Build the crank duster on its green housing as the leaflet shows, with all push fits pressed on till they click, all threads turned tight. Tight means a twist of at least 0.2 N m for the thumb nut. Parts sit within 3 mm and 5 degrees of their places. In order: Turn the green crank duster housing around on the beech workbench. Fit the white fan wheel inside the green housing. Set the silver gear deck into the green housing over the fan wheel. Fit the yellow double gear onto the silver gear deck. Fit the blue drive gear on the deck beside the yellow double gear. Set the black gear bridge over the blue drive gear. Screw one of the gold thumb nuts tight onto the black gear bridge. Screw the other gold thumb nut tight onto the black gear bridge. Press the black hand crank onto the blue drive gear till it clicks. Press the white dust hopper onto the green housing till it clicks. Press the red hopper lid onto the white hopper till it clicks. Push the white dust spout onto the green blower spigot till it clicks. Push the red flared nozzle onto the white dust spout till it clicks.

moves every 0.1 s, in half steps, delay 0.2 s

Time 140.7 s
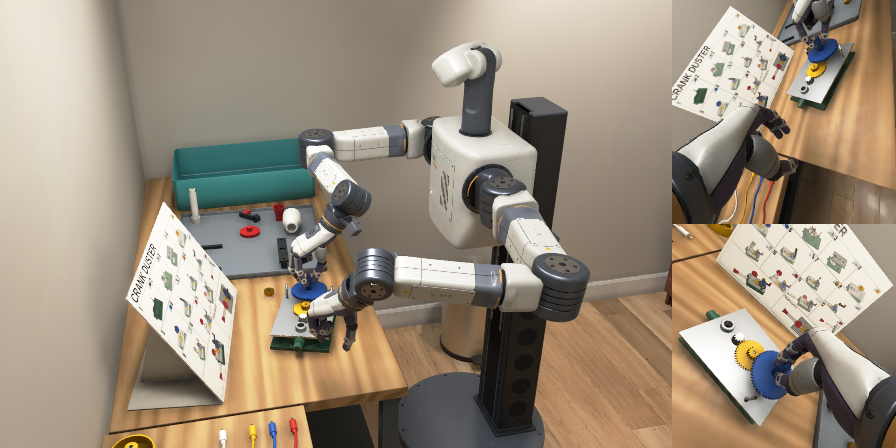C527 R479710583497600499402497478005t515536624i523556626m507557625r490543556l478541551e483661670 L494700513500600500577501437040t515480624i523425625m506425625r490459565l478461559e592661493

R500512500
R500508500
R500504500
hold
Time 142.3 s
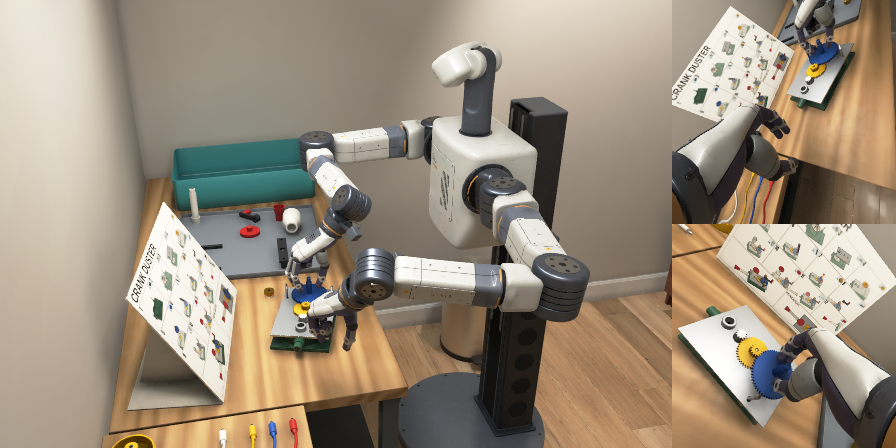C527 R479713583497600499402497478027t515526624i524568626m507568625r490541563l478540556e484662670 L494700513500600500577501437040t515480624i523425625m506425625r490459565l478461559e592661493

R501478501r500500502
R498462511500502500500t500491500i500509500m500509500l500500502
R490452534r500499501e494468533
R481452559500502500500r500499501
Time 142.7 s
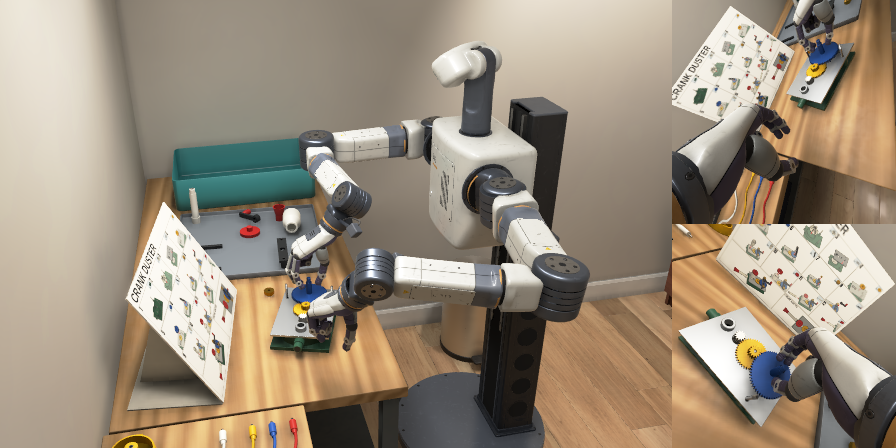C527 R479708584497600499402497479029t515525624i524569625m507569625r490541565l479539558e483660671 L494700513499600500577501437040t515480624i523425625m506425625r490459565l478461559e592661493

R473460582500504500500
R468472596
R467486603501504501500e498494605
R468494602501504501500e505496603
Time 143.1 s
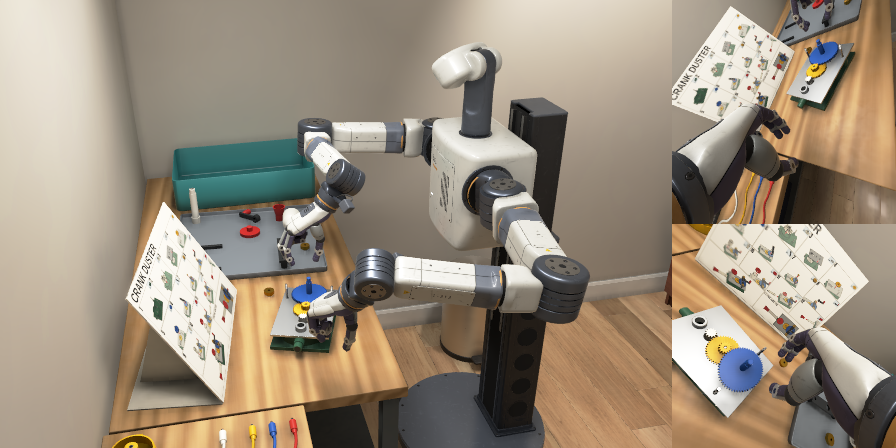C527 R474700600497600499402497481044t515517624i524576625m507576625r490540566l478539559e482656687 L494700513499600500577501437040t515480624i523425625m506425625r490459565l478461559e592661493

R468502602501506499500e512498604
R467506603501506499500
R467510603500504500500
R470518600500504500500
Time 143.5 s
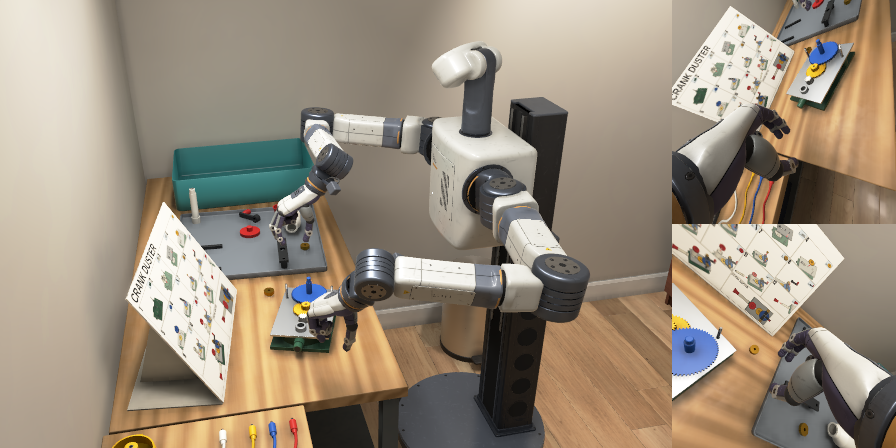C527 R467700623497600499401496484044t515517624i524576625m507576625r490540566l478539559e484656710 L495700513499600500577501437040t515480624i523425625m506425625r490459565l478461559e592661493

R468526599501504501500
R471536590501504501500e540518583
R476546576e538516571
R482548554500502500500
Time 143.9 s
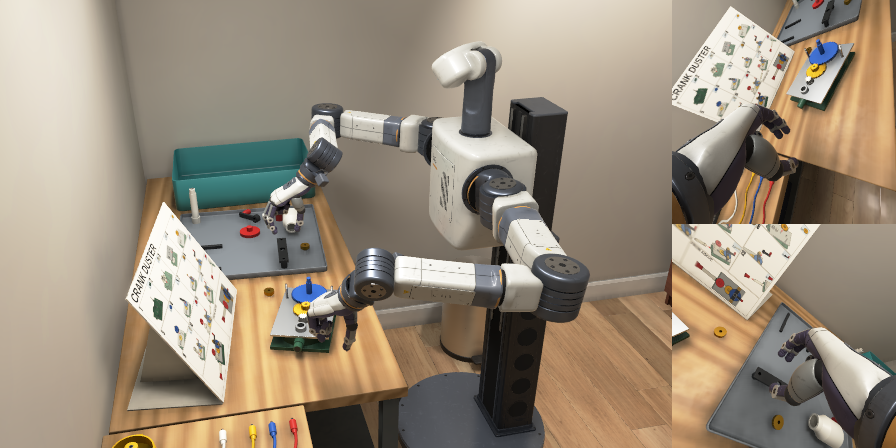C527 R460705644496600500401496487044t515517624i524576625m507576625r490540566l478539559e492660731 L494700513499600500577501437040t515480624i523425625m506425625r490459565l478461559e592661493

R490540529
R496526510
R499516501
hold
